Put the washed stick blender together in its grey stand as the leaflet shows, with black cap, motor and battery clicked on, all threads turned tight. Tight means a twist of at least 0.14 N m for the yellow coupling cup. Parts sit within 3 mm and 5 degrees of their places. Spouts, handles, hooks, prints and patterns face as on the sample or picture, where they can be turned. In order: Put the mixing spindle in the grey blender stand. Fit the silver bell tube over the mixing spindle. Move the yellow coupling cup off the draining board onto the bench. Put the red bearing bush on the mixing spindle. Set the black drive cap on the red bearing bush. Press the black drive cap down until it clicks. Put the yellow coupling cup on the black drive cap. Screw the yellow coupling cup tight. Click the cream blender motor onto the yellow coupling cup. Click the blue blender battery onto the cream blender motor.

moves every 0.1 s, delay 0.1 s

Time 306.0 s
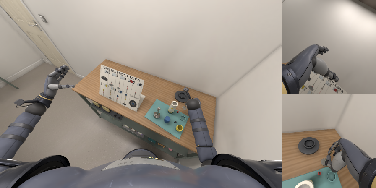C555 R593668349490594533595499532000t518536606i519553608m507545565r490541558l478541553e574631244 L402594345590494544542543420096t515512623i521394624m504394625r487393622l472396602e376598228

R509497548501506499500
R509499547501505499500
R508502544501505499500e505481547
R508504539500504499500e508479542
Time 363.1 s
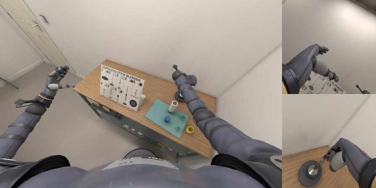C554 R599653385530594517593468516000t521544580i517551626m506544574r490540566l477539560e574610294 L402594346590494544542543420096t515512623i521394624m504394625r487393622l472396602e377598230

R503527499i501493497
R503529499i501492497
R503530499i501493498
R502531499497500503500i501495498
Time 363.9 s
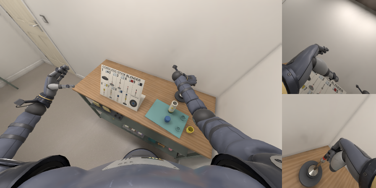C554 R599653386531594518593467516000t521544580i517551626m506544574r490540566l477539560e574610295 L402594346590494544542543420096t515512623i521394624m504394625r487393622l472396602e377598231

Ri502490496
Ri502490496
R502528499
R502524499e502501498
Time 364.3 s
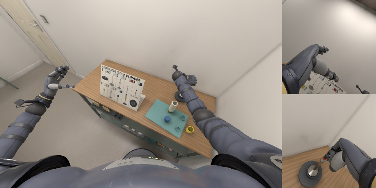C554 R599653386530594518593467515000t521544580i517550625m506544574r490540566l477539560e574610295 L402593346590494544542543420096t515512623i521394624m504394625r487393622l472396602e377598231

R502515499i502489496
R502503500
R501494500i501490496
R501488500
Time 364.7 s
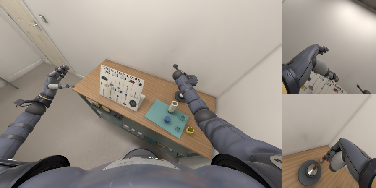C555 R598652384528595515594469516000t521544580i519543623m506544574r490540566l477539560e574610292 L402593345590494544542543420096t515512623i521394624m504394625r487393622l472396602e376598228

R500487499i500498499
R499493498i500501501
Ri500502501
Ri499502501
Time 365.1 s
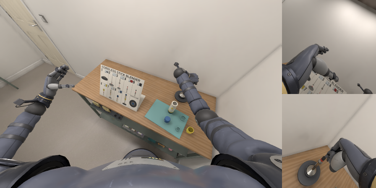C555 R598648384528595515594470517000t521544580i518543623m506544574r490540566l477539560e576610292 L402593345590494544542543420096t515512623i521394624m504394625r487393622l472396602e376598229

Ri499504501
hold
Ri500502501
hold
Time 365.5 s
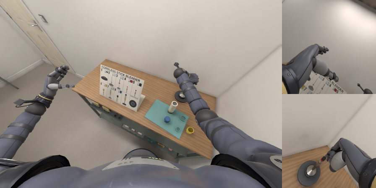C555 R598648383528595514594470517000t521544580i518545624m506544574r490540566l477539560e575610292 L402594345590494544542543420096t515512623i521394624m504394625r487393622l472396602e376598228

hold
Rt500500502i499503501m500500501
Rt499500513i498516504m500501509r500499504
Rt497485535i500535504m499507529r499499521l501497512
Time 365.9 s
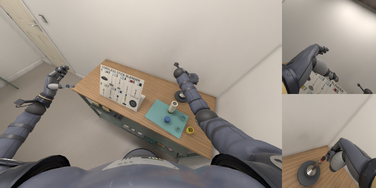C555 R598648383528595515594470517000t521544582i517549625m506544575r490540566l477539560e575610292 L402594345590494544542543420096t515512623i521394624m504394625r487393622l472396602e376598228

Rt495458541i501544501m498534546r498523548l499508536
Rt495447526i504538497m498554538r498558549l495540546
Rt498462507i504528495m499548518r499559530l493562529
Rt499481498m500530503r499541506l496554504
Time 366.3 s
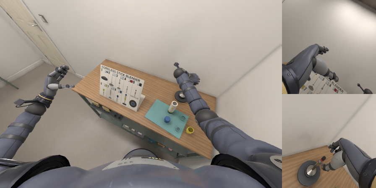C555 R598648383528595515594470517075t515499625i519594627m504586625r488578622l475562607e575610292 L402594345590494544542543420096t515512623i521394624m504394625r487393622l472396602e376598228

Rm500513500r500518498l500525494
Rm500506500l500510495
Rr500504499
hold
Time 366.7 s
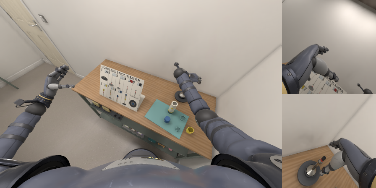C555 R598648383528595515594470517096t515488623i521603625m504606625r488606622l472602604e575610292 L402594345590494544542543420096t515512623i521394624m504394625r487393622l472396602e376598228

R500501497t500512501i500492500m500492500r500491500l500491505
R500502493t500516501i500489500m500488500r500488500l501491505
R499505484500501501500t500514501i500488500m500488500r500488500l501492504
R498508473499502501500t500506500i500490500m500488500r500488500l501491503
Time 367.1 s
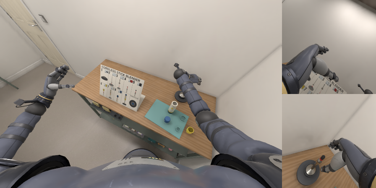C555 R598649381528595514594470516079t515501624i521593625m504596625r488596621l472596607e576611290 L402594345590494544542543420096t515512623i521394624m504394625r487393622l472396602e376598228

R498510463498503502500t500505500i500495500m500495500r500495500l500496502
R498511456498505504500t500504500i500496500m500495500r500495500l500497501e512517468
R498512451498506506500i500499500m500499500r500497500l500498500
R498513450497507506500t500507500i500497500m500498500
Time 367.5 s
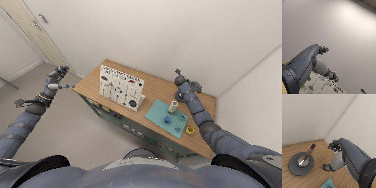C555 R597653364524597511596475511065t515507625i521586625m504588625r488588622l472590609e580618279 L402594345590494544542543420096t515512623i521394624m504394625r487393622l472396602e376598228

R498513450497507506500t500501500i500499500l500499500
R497513451498507506500t500504500i500497500m500497500
R497514451498507506500t500497500i500501500m500498500e504510463
R497514450497507506500m500499500e504508462
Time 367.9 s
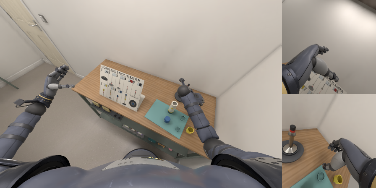C555 R595659342516599506599484502058t515511625i521584625m504586625r488586622l473588609e582625262 L402594345590494544542543420096t515512623i521394624m504394625r487393622l472396602e376598228

R498514450497507506500e502506461
R498516451498507506500e500505460
R497518452498507506500e499504459
R497520453498507506500
